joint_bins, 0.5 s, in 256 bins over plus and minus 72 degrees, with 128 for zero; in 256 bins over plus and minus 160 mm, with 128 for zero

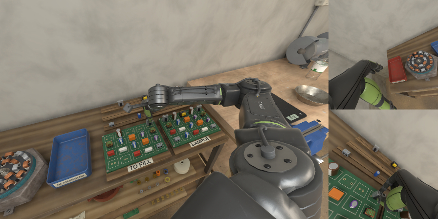R joints 61 66 -72 119 41 -77 74, 474 -306 56, -1 -1 -100, 95 -32 -1, 0, tips 15 35 124, 17 55 126, 6 45 62, -11 42 56, -22 41 51. L joints -10 119 26 104 105 -63 28, 461 371 330, 0 0 -100, -100 0 0, 96, tips 15 12 123, 21 -106 124, 4 -106 125, -13 -107 122, -28 -104 102. Torso joints 434. Base. Head -42 43. Camera 84 -55 546, 54 -48 -69, -66 -75 0

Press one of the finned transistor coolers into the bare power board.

130 124 124 126 126 121 137 0 128 128 128 128 128 128 128 128 128 128 128 128 128 128 128 128 128 128 128 128 128 128 255 128 128 128 128 128 128 128 128 128 128 128 128 128 128 128 128 128 128 128 128 128
